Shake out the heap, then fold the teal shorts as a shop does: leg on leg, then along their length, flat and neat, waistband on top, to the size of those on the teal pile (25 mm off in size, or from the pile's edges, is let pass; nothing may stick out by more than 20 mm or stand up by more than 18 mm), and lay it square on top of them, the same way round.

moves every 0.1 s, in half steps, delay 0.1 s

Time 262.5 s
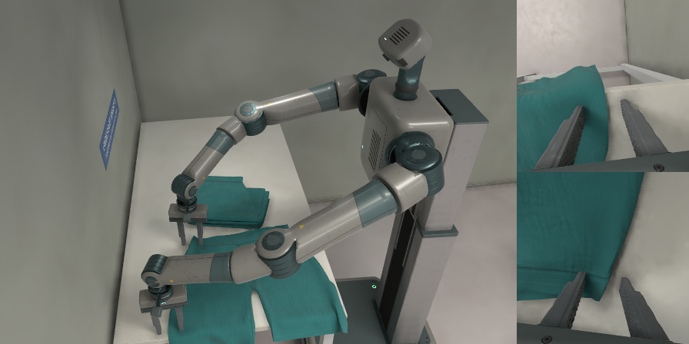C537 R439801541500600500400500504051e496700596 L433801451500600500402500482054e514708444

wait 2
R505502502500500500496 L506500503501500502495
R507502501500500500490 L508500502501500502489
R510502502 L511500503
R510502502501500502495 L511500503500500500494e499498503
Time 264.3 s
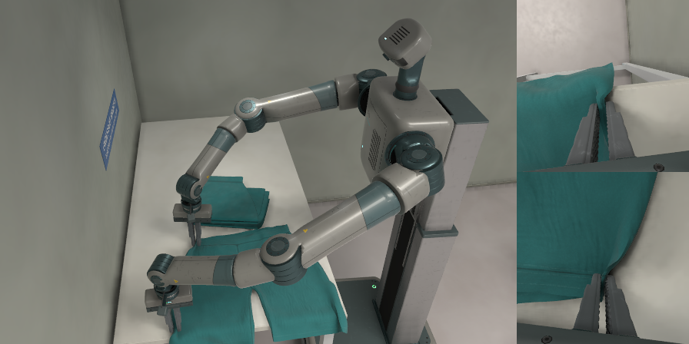C537 R443801541500600500400500504008e495699600 L437801452500600500402500483011e517707437

hold
L508502502
hold
L505502502500500500494
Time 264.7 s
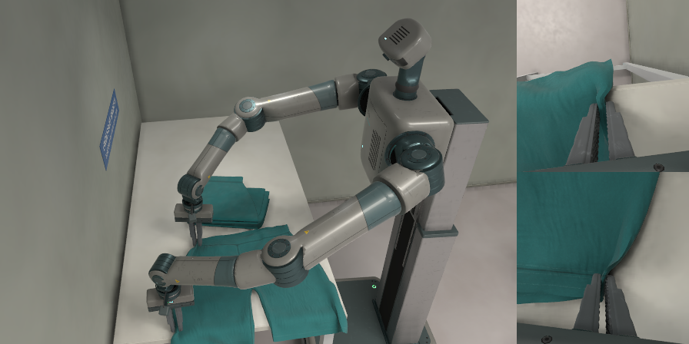C537 R444801541500600500400500504008e495698600 L437801452500600500402500483011e517707436

L505502502500500500494
L505502502500500500495
hold
hold
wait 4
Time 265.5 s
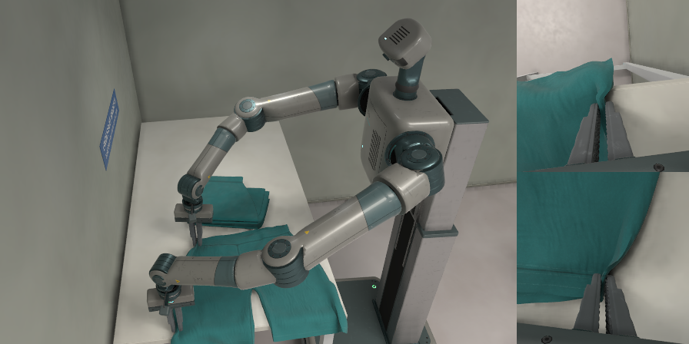C537 R444801541500600500400500504008e495698600 L438801452500600501402500483010e518707436

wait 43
R506490503500498500500 L508482502
R511478503500496500500e496482505 L513464502500498500500
R512466505 L517446502
R514458504500496500495 L520438503500496500500
R516458505500496500500 L523438506
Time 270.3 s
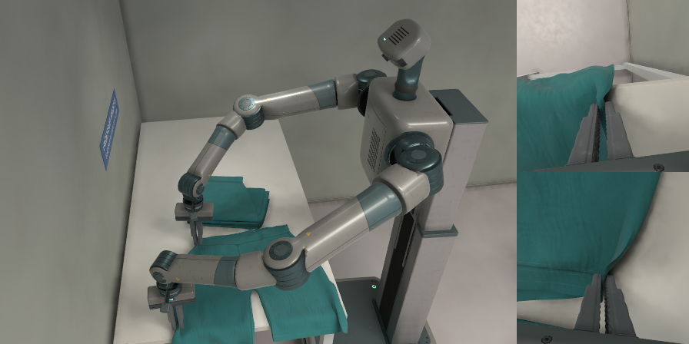C537 R445799541500600500400500503006e494696602 L439797452500600500402500482009e519705432

R516462505500496500500 L524440507e506468477
R516466505500496500500 L527446508
R516468505500496500500 L527446508
R516468505500496500500 L529446507
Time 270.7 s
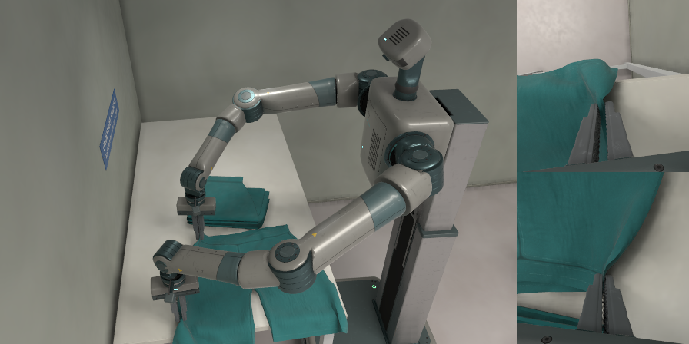C537 R447792541500600500400500500003e494691605 L442788453500600500402500481009e521699426

R517468507500496500500 L529446507
R521468505499496498500 L531446506
R522470507499496498500 L536450508
R522470507500496500500 L539452509
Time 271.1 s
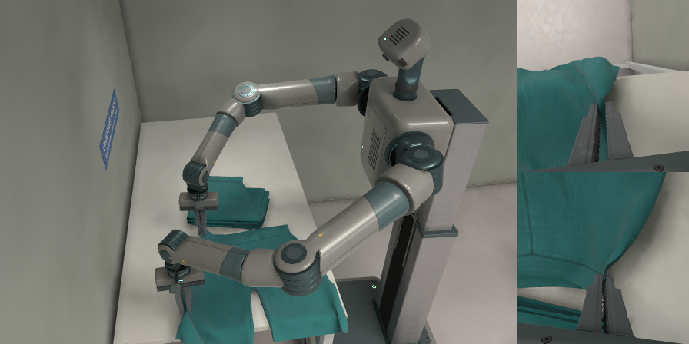C537 R450787542500600500400500498003e493687608 L447779454500600500402500481009e524695421

R524472507500496500500 L539452509
R524470507500494500500 L540452508
R524470507 L541452510
R524472507502496499500 L543456509e514476479
